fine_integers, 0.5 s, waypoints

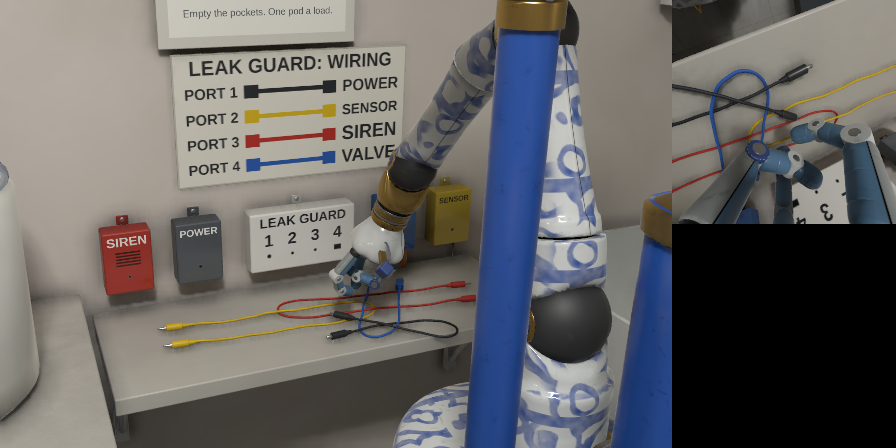R 458 129 52, 25 27 -93, 63 68 37, 25, tips 0 29 102, 15 8 132, -15 8 132. Camera -657 500 613, 90 -27 -35, -29 -96 1
45847,12933,5181,10754,27570,5238,2547,0,2854,10228,1479,799,13203,-1481,806,13206

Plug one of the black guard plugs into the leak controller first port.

45066,13301,441,10521,27681,5257,2527,0,2837,10144,1495,809,13216,-1495,808,13216
